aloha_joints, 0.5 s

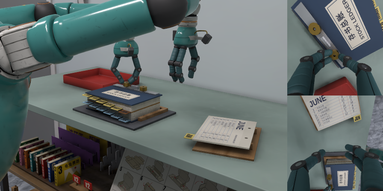R joints 120 87 -88 93 -73 93 29, 511 -366 169, 0 0 -100, -100 -2 0, 50, tips 0 -34 146, 12 33 147, -12 33 147. L joints 121 20 -79 58 -81 91 -152, 545 -85 102, 0 0 -100, -81 59 0, 15, tips 0 17 145, 12 -15 146, -12 -16 146. Torso joints 415. Base. Camera -365 -964 406, 72 63 -28, 66 -75 1
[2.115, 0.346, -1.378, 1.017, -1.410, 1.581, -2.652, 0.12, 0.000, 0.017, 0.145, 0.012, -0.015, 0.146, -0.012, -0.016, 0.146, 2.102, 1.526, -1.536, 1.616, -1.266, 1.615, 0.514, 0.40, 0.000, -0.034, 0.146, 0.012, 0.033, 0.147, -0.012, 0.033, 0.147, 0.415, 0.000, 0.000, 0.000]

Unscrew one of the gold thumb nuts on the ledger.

[2.144, 0.343, -1.450, 1.011, -1.349, 1.542, -1.512, 0.00, 0.000, 0.011, 0.143, 0.012, -0.013, 0.145, -0.012, -0.012, 0.146, 2.103, 1.524, -1.535, 1.613, -1.265, 1.617, 0.513, 0.40, 0.000, -0.034, 0.146, 0.012, 0.033, 0.147, -0.012, 0.033, 0.147, 0.415, 0.000, 0.000, 0.000]
